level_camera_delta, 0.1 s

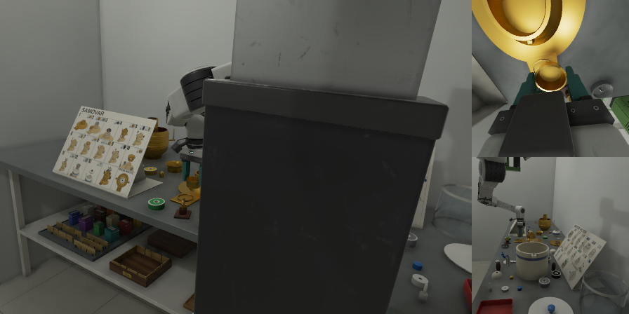R -118 389 991, 0 100 0, 89 0 -46, 58. Base. Camera 469, 2 28 96, 100 -9 0

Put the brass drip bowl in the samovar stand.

R490505498499500499490 B500500500
